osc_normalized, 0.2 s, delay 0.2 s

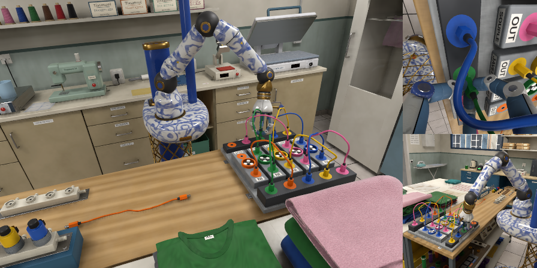R 353 361 79, 28 -19 -94, 80 -50 34, 9, tips 0 -12 142, 12 6 143, -11 6 143. Base. Camera 1201 -126 612, -85 21 -48, 28 96 -7

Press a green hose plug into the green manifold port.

[-0.001, 0.000, -0.011, 0.000, 0.000, 0.000, 0.64, 0.000, 0.000, 0.000, 0.000, 0.000, 0.000, 0.000, 0.000, 0.000, 0.000, 0.000, 0.000]
